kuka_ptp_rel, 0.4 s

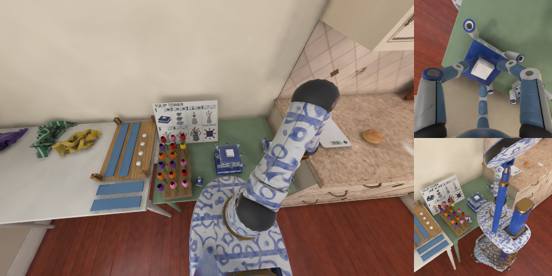R joints 31 44 -27 121 46 26 -95, 287 -309 101, 0 1 -100, 100 2 0, 59, tips 0 -38 146, 32 19 146, -32 19 146. Torso joints 594. Base. Camera 12 146 867, 57 -4 -82, -7 -100 0

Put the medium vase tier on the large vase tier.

PTP_REL {A1 1.48, A2 1.57, A3 1.97, A4 -0.35, A5 1.30, A6 -1.73, A7 -1.16}
GRIP(54.6)
SET_thumb({thumb_x 0.0, thumb_y -0.7, thumb_z 1.1})
SET_index({index_x 2.1, index_y 1.0, index_z 1.1})
SET_middle({middle_x -2.1, middle_y 0.9, middle_z 1.1})
